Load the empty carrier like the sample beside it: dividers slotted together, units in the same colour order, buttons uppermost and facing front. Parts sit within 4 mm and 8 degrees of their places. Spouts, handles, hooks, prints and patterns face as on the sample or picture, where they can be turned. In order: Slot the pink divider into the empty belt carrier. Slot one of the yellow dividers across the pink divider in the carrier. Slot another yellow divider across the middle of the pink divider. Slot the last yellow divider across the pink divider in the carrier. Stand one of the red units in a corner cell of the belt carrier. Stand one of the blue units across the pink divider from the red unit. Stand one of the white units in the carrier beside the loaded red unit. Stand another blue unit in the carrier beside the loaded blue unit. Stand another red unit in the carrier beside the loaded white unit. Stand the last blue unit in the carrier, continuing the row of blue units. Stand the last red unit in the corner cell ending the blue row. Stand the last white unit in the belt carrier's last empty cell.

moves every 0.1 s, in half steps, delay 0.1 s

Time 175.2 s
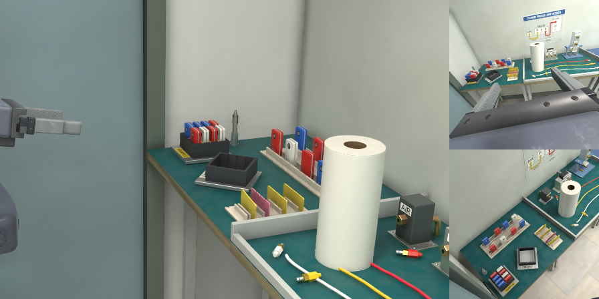C520 R439594542590518540543486411110e376516567

hold
B504500499
B513500496
B526499492
B539498489
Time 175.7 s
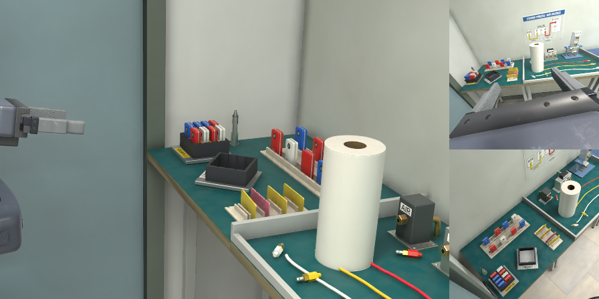C520 R443594543590518539541486410110e381516570

B550498486
B556498484
B560497482
B562497482
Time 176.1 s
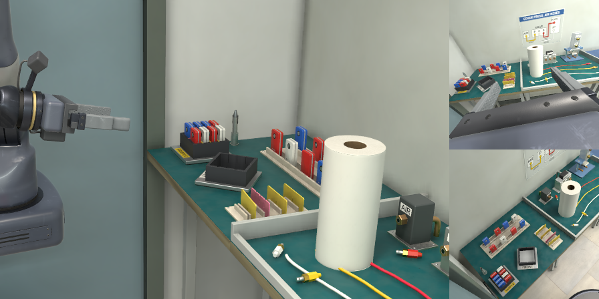C520 R466594551592518534536486408110e402516579

B561497482
B555498484
B549498486
B538498489
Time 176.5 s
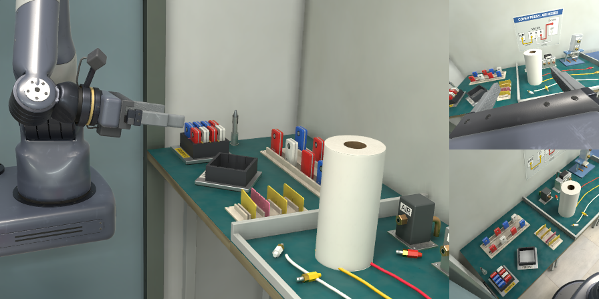C520 R485594557594518530533486406110e424516589

B527499492
B514500496
hold
hold
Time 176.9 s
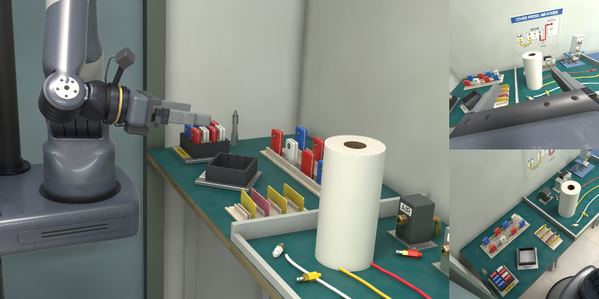C520 R491594558594518529531486406110e431516591

hold
hold
R503502503500498500500
R511510512498490507500
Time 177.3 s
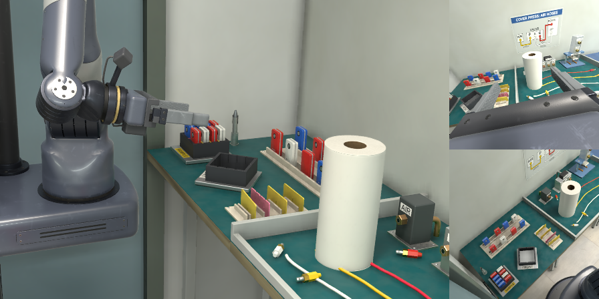C520 R491595558593519530533487407110e431516591

R521520524496478514500
R537540547490458522500
R552558566486440532496
R557566581477428537500
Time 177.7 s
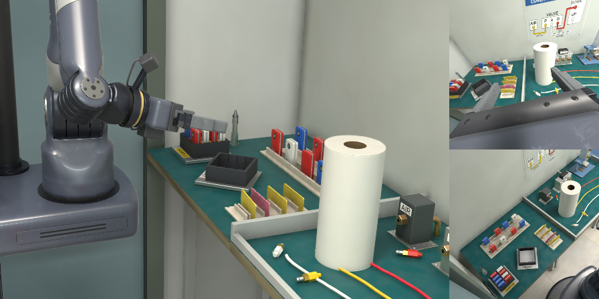C520 R499603568577535553560489421109e436517586

R556570589468422537477
R553568592463422531500
R552564590461422525470
R553558595457420518500
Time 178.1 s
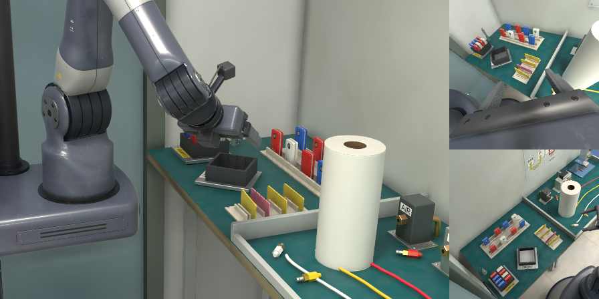C520 R513619590519569570598494479075e451519584

R553552600456422510468
R547540600459430505500
R542532597463436501484
R529522577473452497500
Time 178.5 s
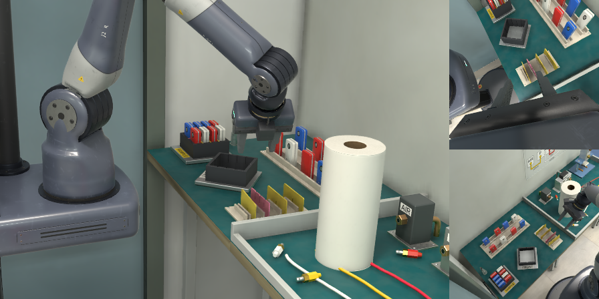C520 R523627611485587547595499530045e466523594

R516512550483470496500
R506504522493488498500
hold
hold
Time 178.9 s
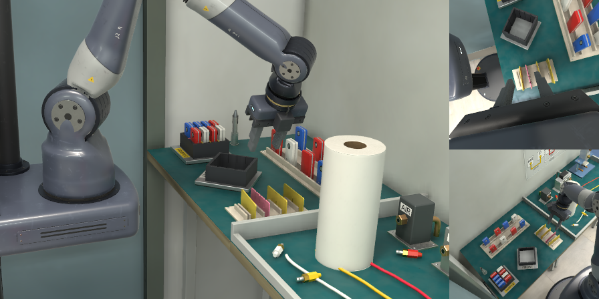C520 R524629616482589541592500539045e469524598

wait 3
R499498499
hold
hold
R497500500
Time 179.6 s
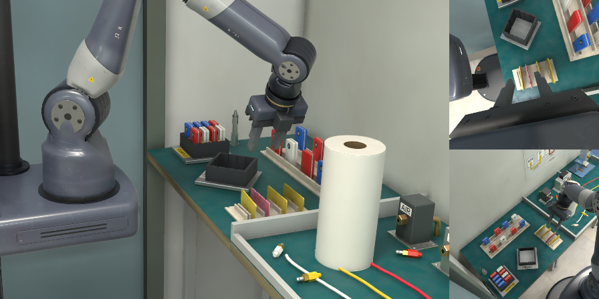C520 R524628615482589542592500538045e469524598

hold
R499498499
R499506499500498500468
R500520500
R500540500500500500500
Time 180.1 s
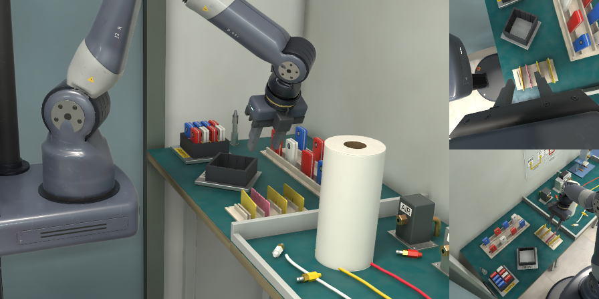C520 R524630615482589542592500539040e470524598

R501560499
R501572499
R501570499
R500560500
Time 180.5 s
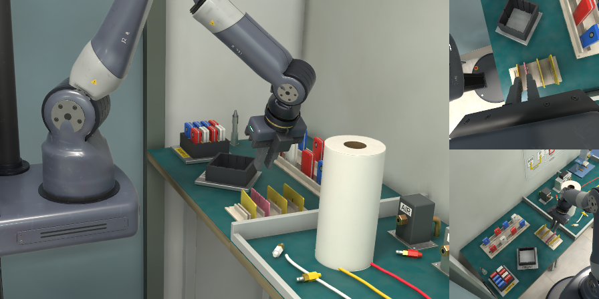C520 R525643615482589542592500539013e479530597

R500542500
R500524500
R499508499
hold
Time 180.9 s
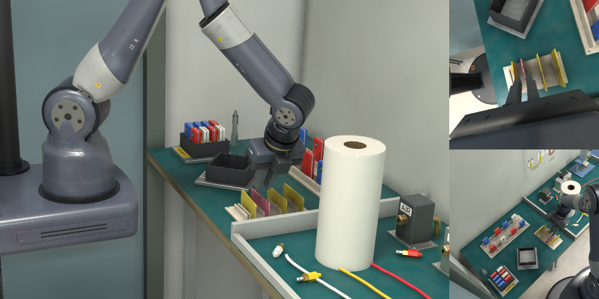C520 R525651615482589542592500539013e484533596

hold
R500500500
R499506501500502500500
R498516504500504500500
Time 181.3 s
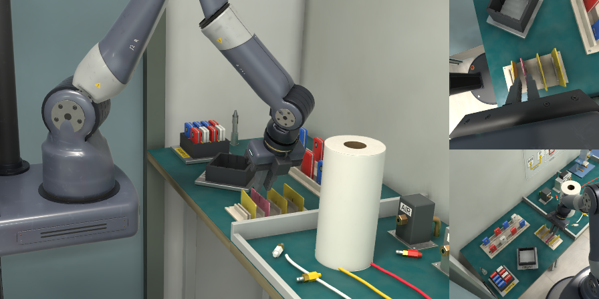C520 R525652615482589542592500538013e484533596

R497524506501506499500
R495528507
R495528507500502500500
R495522507
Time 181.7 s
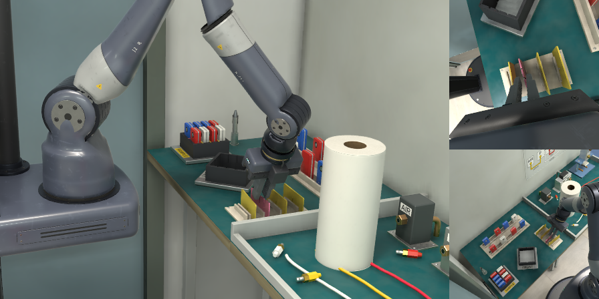C520 R524658617484589543593500536013e487535596

R497514503
R499506501
hold
hold
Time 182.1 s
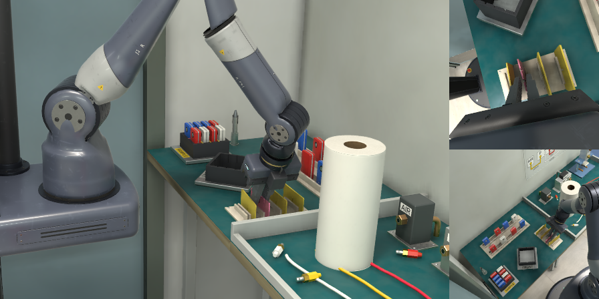C520 R524660617484589542593500536013e488536597

R499498499500500500495
hold
R499498499500500500497
hold
R497500500500500500497
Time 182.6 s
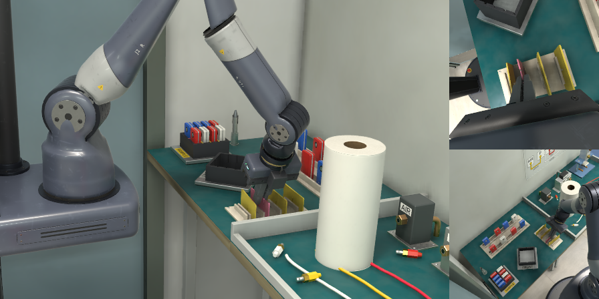C520 R524660617484589542593500536002e488536597

hold
hold
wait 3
R499484499
R500468500501502499500
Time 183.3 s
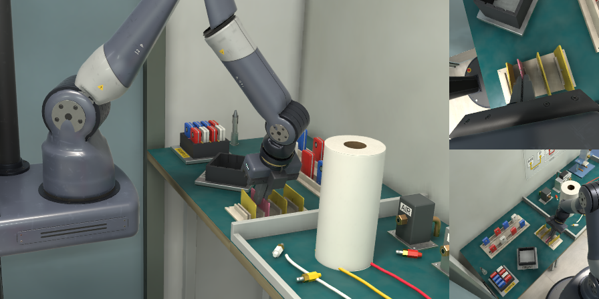C520 R524658617484589542593500536002e488536597

R500452508502510493500
R498444518502520490500
R494454532503540489500
R494470544508560490500
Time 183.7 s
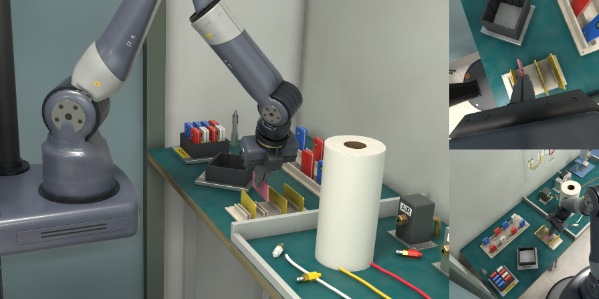C520 R524648621497589545598493520002e476528598

R494482544509570492500
R495490537509570495500
R495494534507568499500
R496496531506562500500
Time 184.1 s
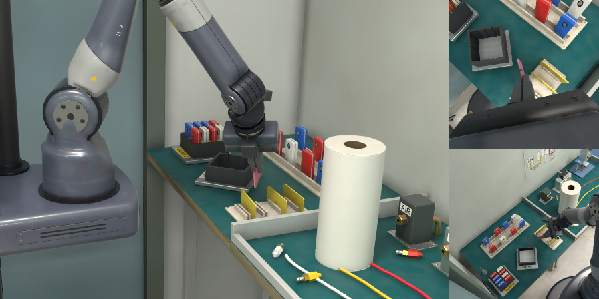C520 R523646630524586545594490468002e466522603

R494496529503560500500
R493498528503558500500
R491500529503556500500
R490500528501554501500
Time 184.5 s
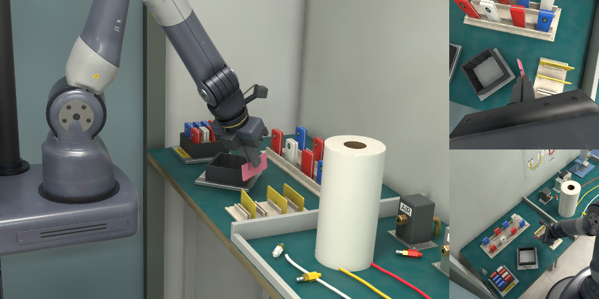C520 R521645637542585532571492430002e460520609

R490498528501554501500
R492498526503554500500
R492498526503554503500
R490500528503554503500
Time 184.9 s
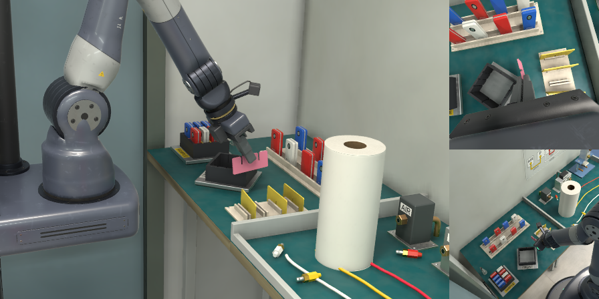C520 R519645643550585515537494407002e456520616

R486502526503554503500
R487500528503558503500
R487500528504560504500
R483500532504558507500
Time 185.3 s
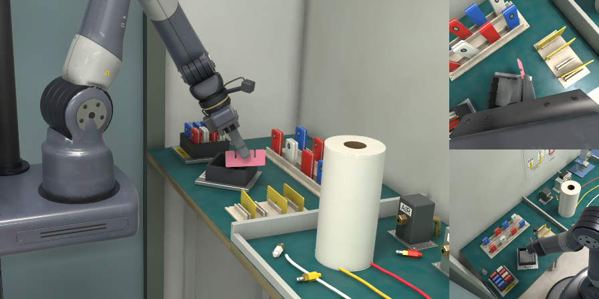C520 R516645649550587494494497400002e456522624

R479500543504550507500
R477500553505540506500
R481500544
R487500530501500501500
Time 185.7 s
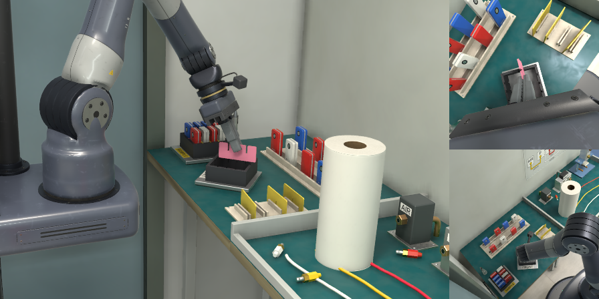C520 R512646660543589484466499406002e456524632

R493500517
hold
hold
hold
R500498497
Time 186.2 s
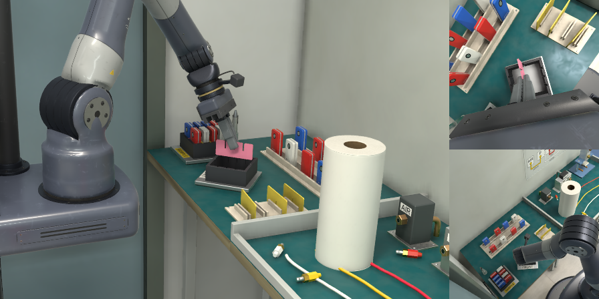C520 R511646662543589485467499405002e455525633

hold
R502498496
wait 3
R496500498503502500500
R494502500504504499500
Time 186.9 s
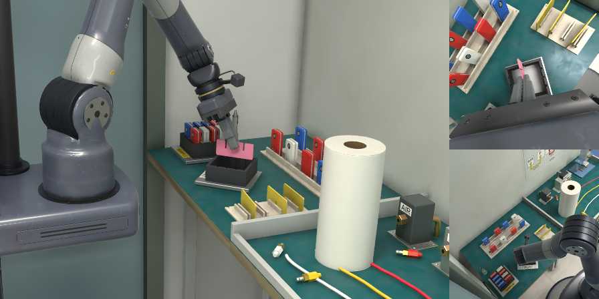C520 R511646661543589485467499405002e455524633

R494504500
R499508499
R500508497
R500508497
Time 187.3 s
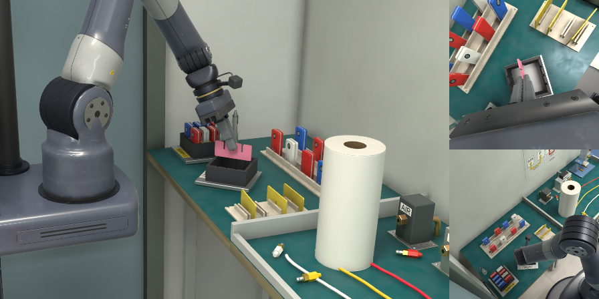C520 R510647662543589485466501406002e456525634

R499510499
R499512499
R499514499
R500520500
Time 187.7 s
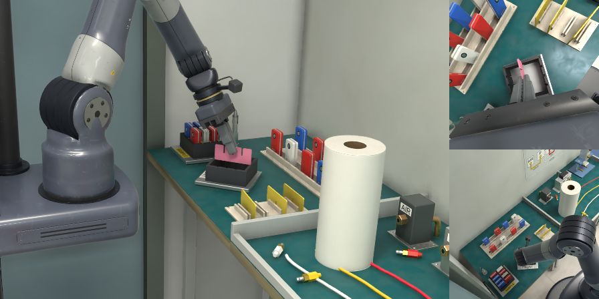C520 R510649662543589485466501406002e457526635

R500530500
R501526499
R501520499
R499518499
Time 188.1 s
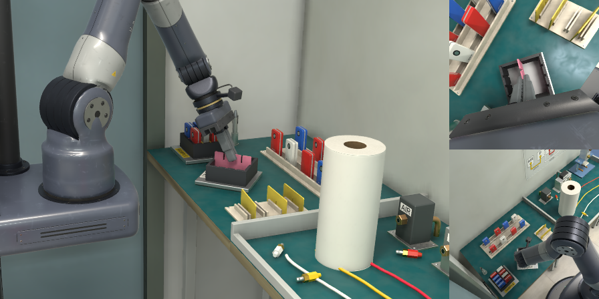C520 R510655662543589485466501406002e460529639

R499514499
R499512499
R501508499
R501504499
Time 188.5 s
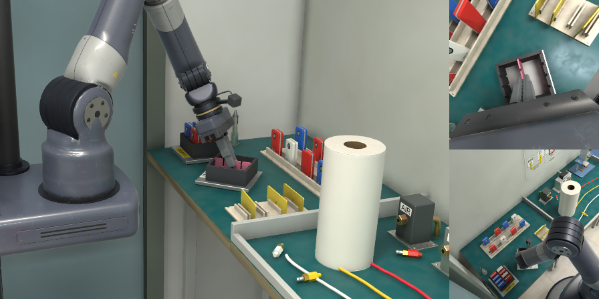C520 R510658662543589485466501406002e462530641

hold
hold
R499500499501500501510
hold
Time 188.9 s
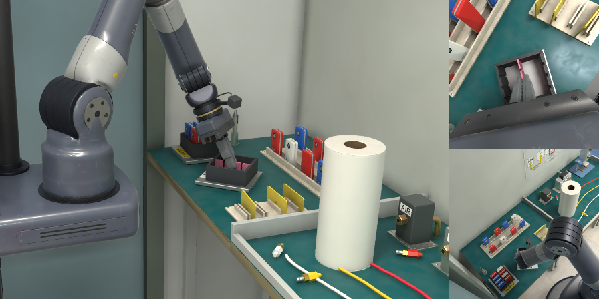C520 R510658662543589486466501406008e462530641

R500498497
hold
hold
hold
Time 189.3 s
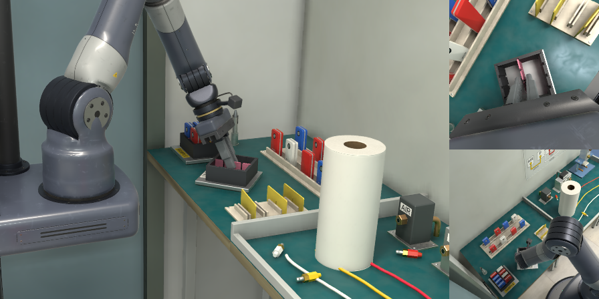C520 R510658662543589486466501406012e462530641

hold
hold
hold
R500500500
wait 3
R500484500
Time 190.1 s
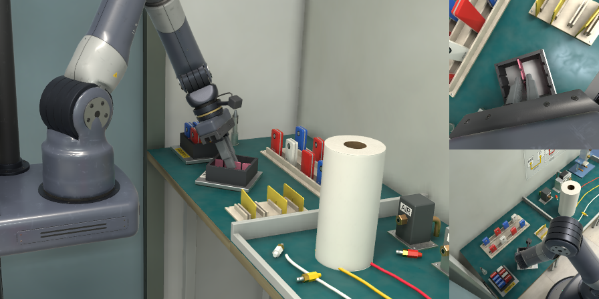C520 R510658662542589486466501406012e462530641

R500468497
R504458486501498499500
R507456472502490496500
R513468458500470494500
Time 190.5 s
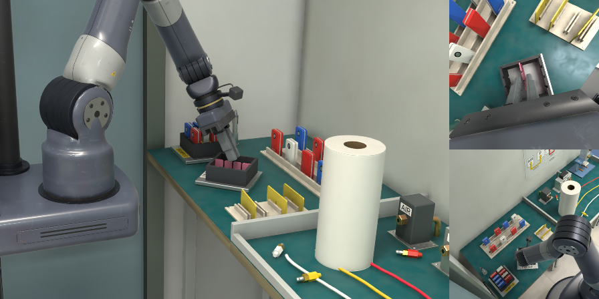C520 R511650659544589488469503405012e457525634

R517486447499452496500
R514496450497442497500
R511498458494438497500
R509500465496440498500
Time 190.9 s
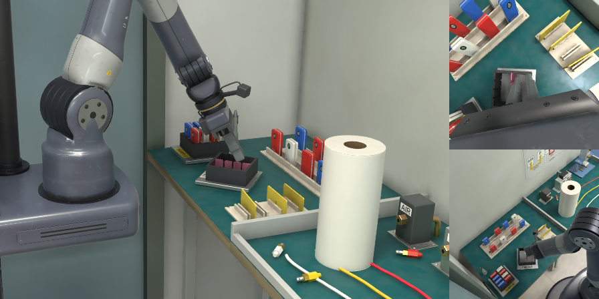C520 R515648648548587508516500401012e457522623

R507502466497442500500
R507502466499446499500
R509502465499444499500
R506502465499446499500
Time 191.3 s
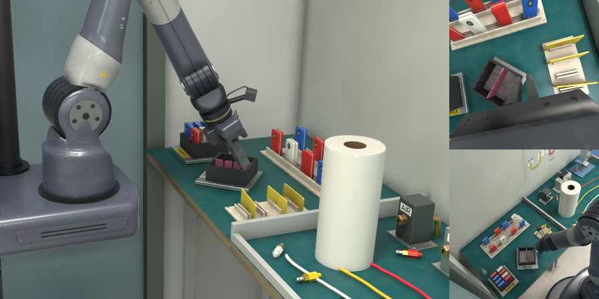C520 R517649641542587526556498417012e459521614

R505502463499446501500
R503502465500446500500
R505502463500442500500
R503502465500440500500
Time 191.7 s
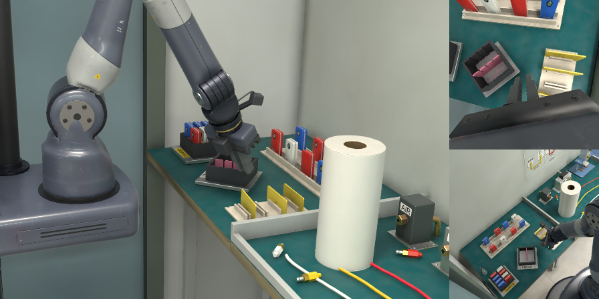C520 R518649633528587541585498447012e464522606

R503502462499438499500
R502502463499434499500
R502502460499430501500
R502504458497430503500
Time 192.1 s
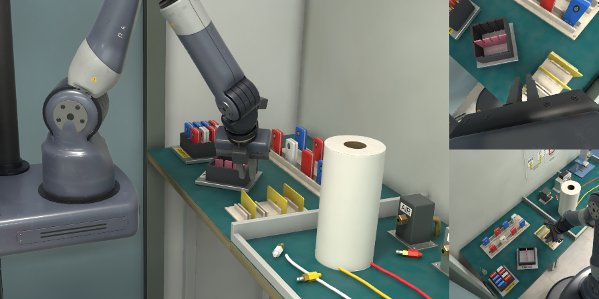C520 R518650626508587548599497489012e472525600

R501504450497432503500
R504504439496442504500
R509504432496458504500
R511504447497480503500
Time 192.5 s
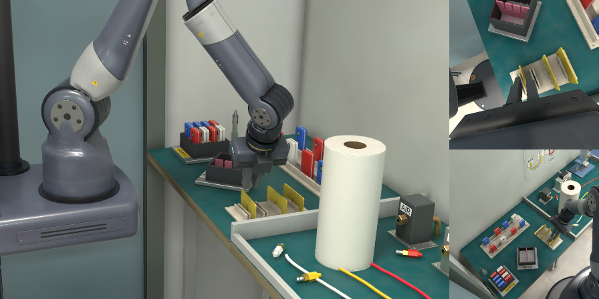C520 R519651613486589544595500532012e479530594

R509502465499498501500
R504502483497504500500
R500500494
hold
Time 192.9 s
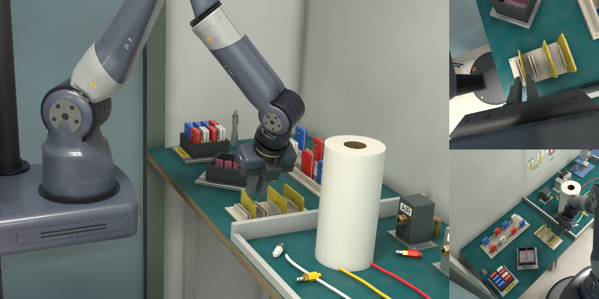C520 R520651608485589542595501533012e480531592

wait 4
R499500501
hold
hold
hold
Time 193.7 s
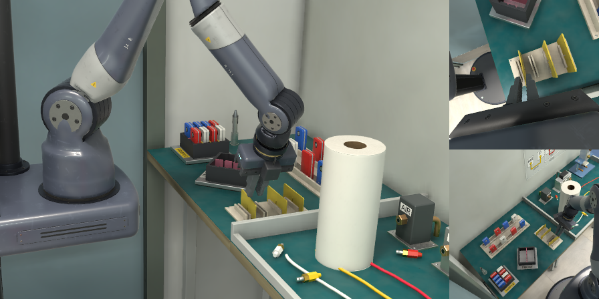C520 R520651608485589542595501533012e480531592

R497510503501504499500
R496522504501508499500
R495528507500508500500
R497528508500506500500
R497526508
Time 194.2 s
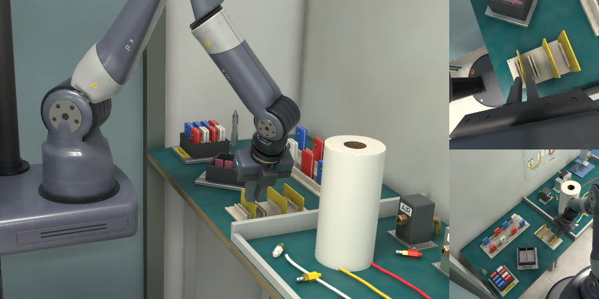C520 R520656609487589544596500528012e483533592

R497520506
R497510503
hold
hold
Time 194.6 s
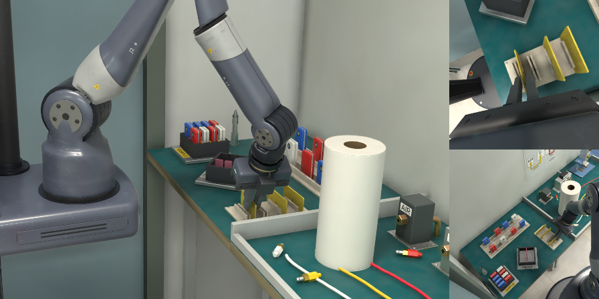C520 R519660610488589544596500527012e485534592

R500498500500500500496
hold
R499498499500500500497
hold
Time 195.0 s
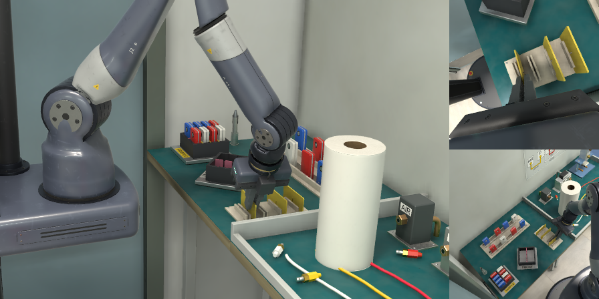C520 R519660610488589544596500527002e485534592

hold
R499500501
R499500501500500500497
hold
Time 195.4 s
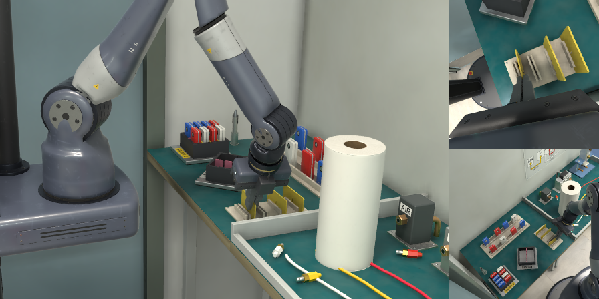C520 R519660610488589544596500527001e485534592

hold
R500484500
R500466503
R495450512500504500500
R489442526500508500500
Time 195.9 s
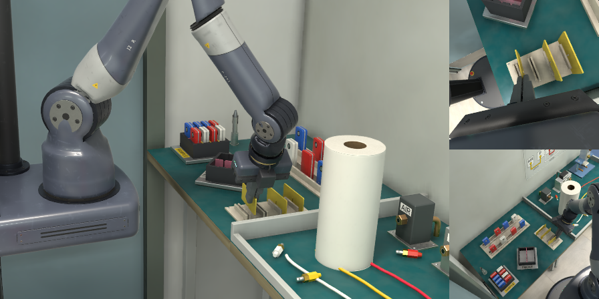C520 R519653612488589544597500526001e480531593

R482452557497520500500
R473470586497534500500
R466486603497544500500
R465496602499548499500
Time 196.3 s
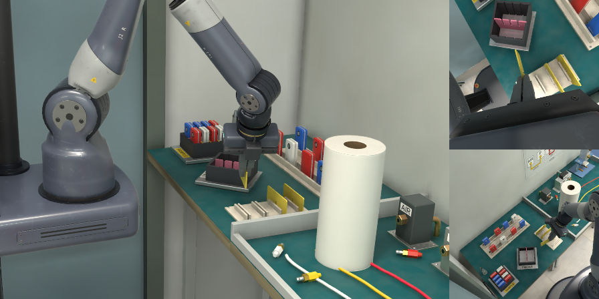C520 R514646629498590543600501503001e468523602

R466498603501548499500
R466498603503546497500
R467500595504536499500
R470500581504524499500
